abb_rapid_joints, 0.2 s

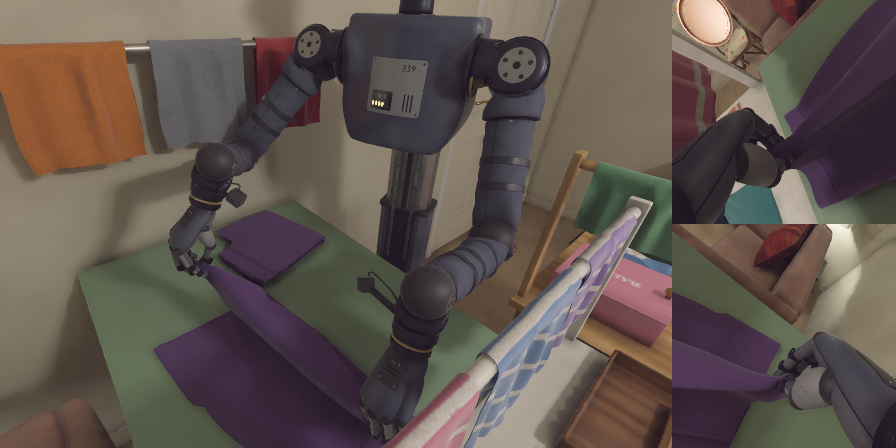R joints 27 31 -32 107 21 -97 53, 516 -218 978, -20 7 -98, 92 -33 -21, 0, tips 11 49 120, 21 56 125, 2 59 126, -12 52 122, -28 53 109. L joints 21 9 -11 88 9 -81 -6, 564 214 903, -17 16 -97, -95 23 21, 0, tips 15 -46 121, 17 -60 125, 3 -56 125, -12 -52 122, -28 -54 109. Torso joints 844. Base. Camera 878 284 1441, -74 -41 -53, -50 87 3
T_ROB_R: MoveAbsJ [26.6,30.9,-31.8,107.2,21.0,-96.9,53.3], vmax, fine, tool0;
T_ROB_R: g_MoveTo 0.0;
T_ROB_R: Set_thumb [11.2,48.7,120.3];
T_ROB_R: Set_index [21.1,56.2,125.2];
T_ROB_R: Set_middle [2.1,59.4,125.8];
T_ROB_R: Set_ring [-12.4,51.8,122.2];
T_ROB_R: Set_little [-27.6,53.0,109.4];
T_ROB_L: MoveAbsJ [20.7,9.4,-11.0,88.0,9.1,-81.1,-5.9], vmax, fine, tool0;
T_ROB_L: g_MoveTo 0.0;
T_ROB_L: Set_thumb [15.2,-45.5,121.2];
T_ROB_L: Set_index [16.7,-59.8,125.2];
T_ROB_L: Set_middle [3.3,-56.5,124.9];
T_ROB_L: Set_ring [-12.2,-52.2,121.7];
T_ROB_L: Set_little [-27.6,-54.2,109.3];
Set_torso [844.0];
Set_base [0.0,0.0,0.0];

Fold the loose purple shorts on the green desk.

T_ROB_R: MoveAbsJ [28.6,29.6,-32.1,99.5,22.1,-93.3,50.6], vmax, fine, tool0;
T_ROB_R: Set_thumb [20.0,72.9,106.0];
T_ROB_R: Set_index [19.6,37.6,116.5];
T_ROB_R: Set_middle [4.4,47.4,120.0];
T_ROB_R: Set_ring [-12.3,51.7,122.1];
T_ROB_R: Set_little [-27.5,52.9,109.4];
T_ROB_L: MoveAbsJ [23.9,9.9,-13.7,83.2,9.9,-81.1,-4.4], vmax, fine, tool0;
T_ROB_L: Set_thumb [19.6,-71.9,106.2];
T_ROB_L: Set_index [19.6,-38.3,116.2];
T_ROB_L: Set_middle [4.4,-46.8,120.1];
T_ROB_L: Set_ring [-12.2,-52.5,121.7];
T_ROB_L: Set_little [-27.5,-54.2,109.4];
Set_torso [842.7];
